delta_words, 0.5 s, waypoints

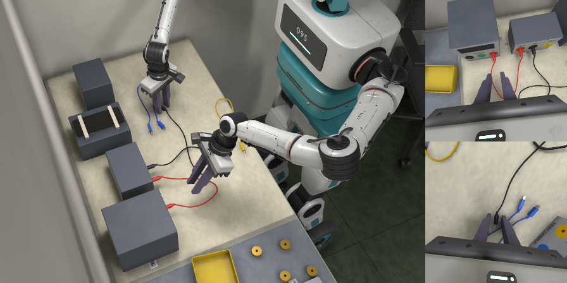R -150 1340 1112, 0 100 0, -65 0 -76, 30. L -30 1242 736, -40 90 -17, -40 0 92, 25. Base. Camera 1354, 2 81 58, 100 -2 0

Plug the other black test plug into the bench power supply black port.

R left 18 away 14 tipaway 0 L right 0
